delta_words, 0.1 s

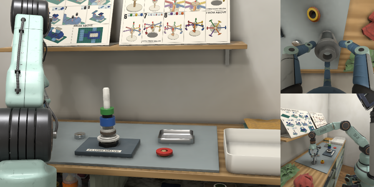R -403 324 1326, 0 100 0, -76 0 65, 70, tips 0 -42 146, 38 22 146, -37 22 146. Base. Camera 450, -1 20 98, 100 3 0

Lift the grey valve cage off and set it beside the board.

R up 14 open 13t500493500i506503500m495503500 B500500500
